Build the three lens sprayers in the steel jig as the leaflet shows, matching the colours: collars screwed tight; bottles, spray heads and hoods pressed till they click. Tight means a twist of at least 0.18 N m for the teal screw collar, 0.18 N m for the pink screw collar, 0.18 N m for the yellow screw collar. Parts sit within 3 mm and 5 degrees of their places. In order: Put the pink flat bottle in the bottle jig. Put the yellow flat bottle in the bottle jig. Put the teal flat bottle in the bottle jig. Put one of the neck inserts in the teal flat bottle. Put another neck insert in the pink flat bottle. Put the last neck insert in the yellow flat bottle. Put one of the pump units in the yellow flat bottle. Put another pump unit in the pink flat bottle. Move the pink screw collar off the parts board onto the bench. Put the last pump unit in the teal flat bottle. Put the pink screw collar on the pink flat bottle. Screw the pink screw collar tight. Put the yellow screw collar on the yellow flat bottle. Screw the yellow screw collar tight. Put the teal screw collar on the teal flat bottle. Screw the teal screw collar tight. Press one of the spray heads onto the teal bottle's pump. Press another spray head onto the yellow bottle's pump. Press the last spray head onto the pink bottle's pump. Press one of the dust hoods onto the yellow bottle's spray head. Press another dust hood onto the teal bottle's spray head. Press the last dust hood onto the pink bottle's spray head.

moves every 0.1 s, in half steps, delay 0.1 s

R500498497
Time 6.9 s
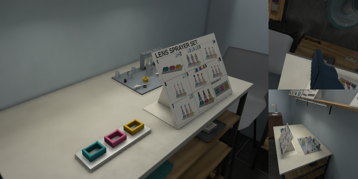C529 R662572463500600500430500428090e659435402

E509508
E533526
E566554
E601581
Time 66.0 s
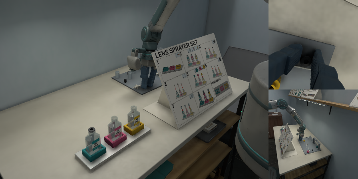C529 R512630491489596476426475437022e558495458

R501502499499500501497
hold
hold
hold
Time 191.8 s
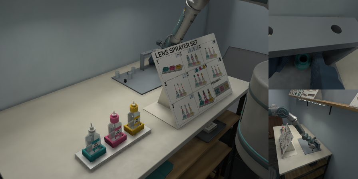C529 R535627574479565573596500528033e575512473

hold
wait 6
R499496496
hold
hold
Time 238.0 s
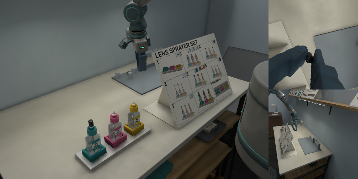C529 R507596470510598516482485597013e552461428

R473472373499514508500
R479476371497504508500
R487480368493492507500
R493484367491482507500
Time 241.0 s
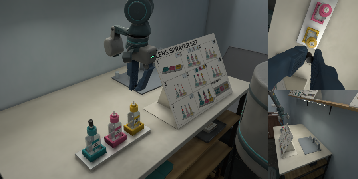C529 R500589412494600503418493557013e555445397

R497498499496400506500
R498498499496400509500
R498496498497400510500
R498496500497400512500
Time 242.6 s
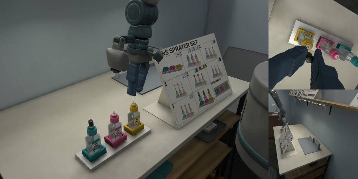C529 R498594409488598484438480424013e553448404

R505532496
R504524499
R503518500
R503514500
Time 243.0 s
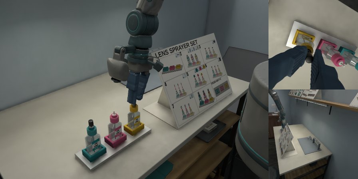C529 R498600408488598484438480424013e549453405

R503512500
hold
hold
hold
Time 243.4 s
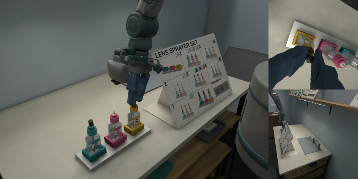C529 R498601408488598484438480424013e548454405

R502504499
R502506499
hold
hold
R503502500
R503498500
R502494499
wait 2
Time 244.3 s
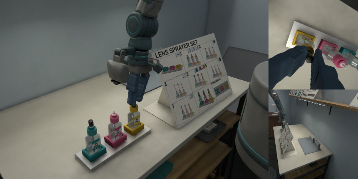C529 R498601408488598484438480424013e548454405

hold
R503496500500498503510
R503496500500498503508
hold
hold
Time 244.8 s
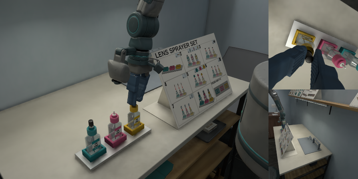C529 R498601408487598484439479424020e548453405

hold
R503498497
R500492497
R500472500500502500500
R498452510502508499500
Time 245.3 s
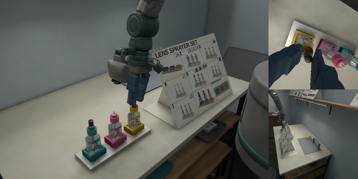C529 R498601408487598484439479424021e548453405

R491456549502532496500
R481476592503558495500
R472500624503576494500
R469516630504582495500
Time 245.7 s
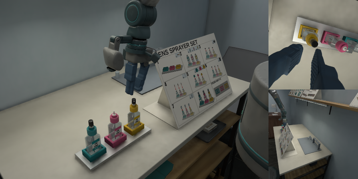C529 R495594417486598488424482438021e552450407

R469524631504586498500
R470524633504586502500
R474522634505580503500
R478524634506572505500
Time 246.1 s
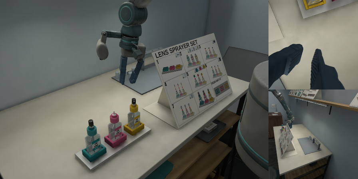C529 R489598443485599498402484490021e549458418

R483524635504562506500
R489524635503554508500
R497524635503542505500
R502524633504532505500
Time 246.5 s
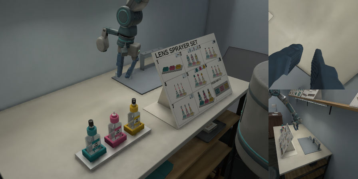C529 R484603470483598506408482534021e548468431

R509524634502520504500
R516524633502510504500
R520524633
R521524631
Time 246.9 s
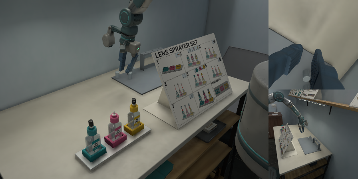C529 R486608497482598509415480548021e550481444

R519524627
R520522620
R517516594
R512510567503500501500
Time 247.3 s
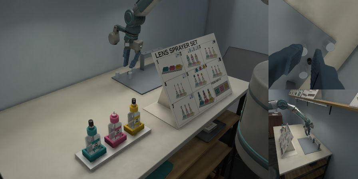C529 R489613523482598509415480548021e555499456

R506504538
R504502519
R501500506
hold
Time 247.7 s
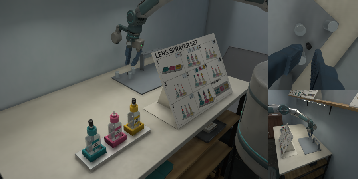C529 R491615534482598510415479548021e557510460

hold
hold
hold
R502496495
R501496493
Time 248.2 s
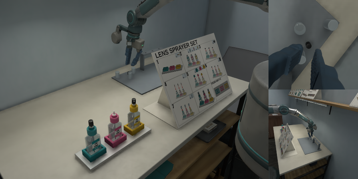C529 R491615534482598510415479548021e557510461

R499496494
hold
hold
hold
R496516498
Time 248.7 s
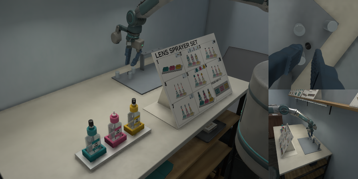C529 R490615534482598510415479548021e556510460

R490536499
R490548499
R493542499
R497538499
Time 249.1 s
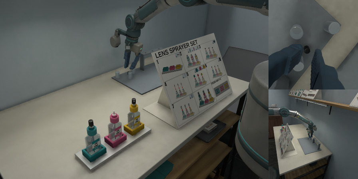C529 R489621534482598510415479548021e556518460

R501536497
R502528496
R502518496
hold
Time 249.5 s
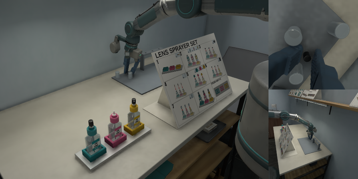C529 R488629534482598510415479548021e555527460

hold
R502496496
R504498495500500500486
hold
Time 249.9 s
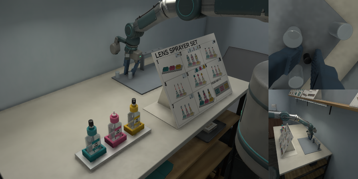C529 R488631534482598510415479548021e556528460

R502496496
hold
hold
hold
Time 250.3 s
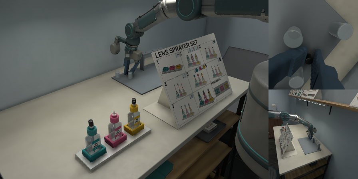C529 R488630534482598510415479548013e556529460

R502472495
R502448487500502500500
R499428457500504500500
R501434421499508498500
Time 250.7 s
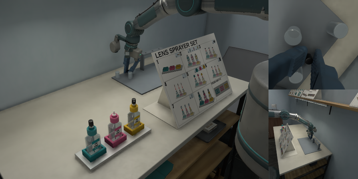C529 R488626534482598510415479548013e555522460

R498442390499510498500
R496454374496512498500
R495462366495514496500
R497464365495514496500
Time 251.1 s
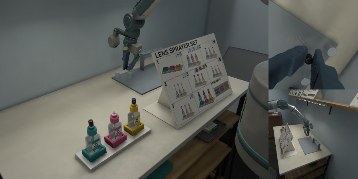C529 R488615515482598511418479554013e552494452

R496466366495514496500
R497468365495514496500
R495470364495514497500
R496470366497514497500
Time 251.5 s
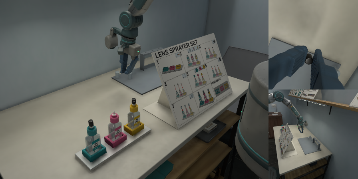C529 R487609488485598511424482563013e549477439

R495470366497514497500
R496468365497514497500
R496470366494514497500
R495468366496514499500
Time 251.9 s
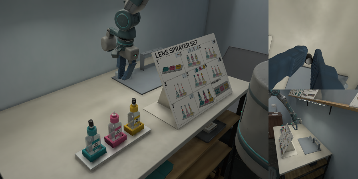C529 R486603461488599511430484570013e546465424

R496470367497514497500
R497468366497514497500
R498470367495514496500
R499470368497514497500
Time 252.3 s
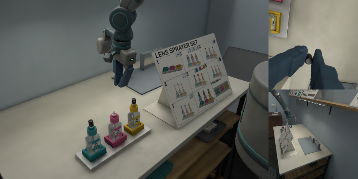C529 R485597434491599510438486577013e545457408

R499470370497514498500
R497470374497514498500
R498476397497512498500
R497482424498508499500
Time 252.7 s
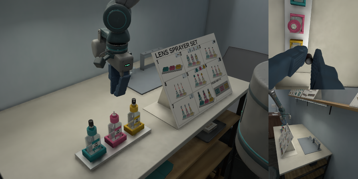C529 R484591408493599510446488583013e546452393

R498488454498506499500
R500492477
R501496491
R502496497
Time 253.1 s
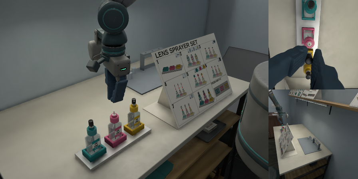C529 R484589396495599510450489586013e547451386

hold
hold
hold
hold
hold
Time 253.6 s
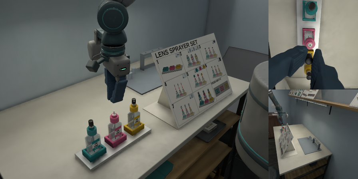C529 R484589396495599509449489586013e547451386

R505498503
R504498505
hold
hold
R504498500
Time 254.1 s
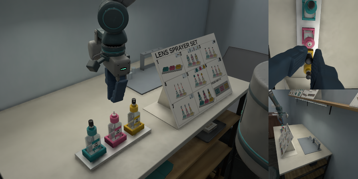C529 R484589396495599509449489586013e547451386

hold
R502502501
R494520499503500502500
R488538497505500503500
R490546497505500503500
R496540500
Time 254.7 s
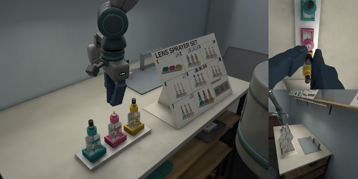C529 R482593396494599511450487585013e544454386

R500530500
R503522499
R503516499
R503516499
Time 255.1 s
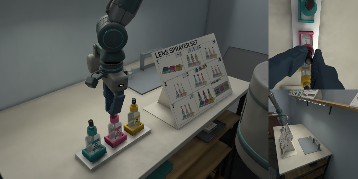C529 R481600396493599512450486585013e540458386

hold
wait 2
R502500501
R502494501
hold
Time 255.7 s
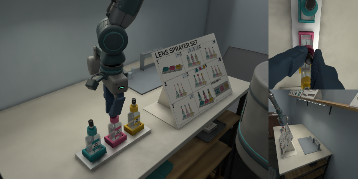C529 R481601396493599512450486585013e539459386

hold
R503496499
R503498499499500502510
R503498499499500502508
hold
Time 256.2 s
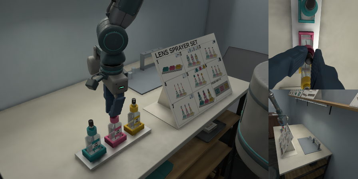C529 R481601396493599512450486585013e540459386

hold
hold
R502496501
R501492503
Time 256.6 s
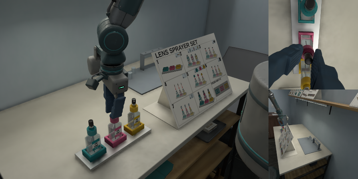C529 R481601396493599512450486585021e540459386

R501472505
R504454514501496498513
R507454548502480497500
R510470588501462494500
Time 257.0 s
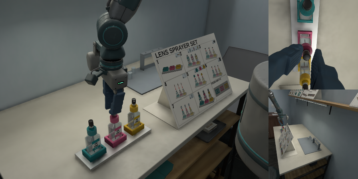C529 R481597397493599512449486585021e542456386

R513494619500450493500
R512510628499446492500
R512518630500444492500
R514520628499444493500
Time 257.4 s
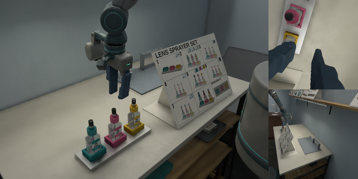C529 R483595418494599510425489565034e544456399

R516518629501444494500
R515518630501444495500
R513518630500444496500
R514518628500444494500
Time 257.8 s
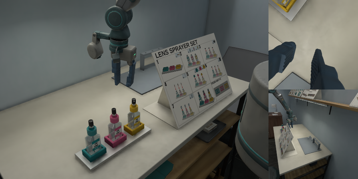C529 R485600448496600507404494527034e544464419

R514520630501444494500
R513518629499444496500
R514520630498444496500
R515518629498444496500
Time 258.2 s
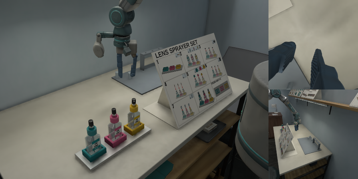C529 R487604474497600504401498488034e546475435

R513518628499444496500
R513518628499444498500
R512518625499446497500
R513518616499450497500
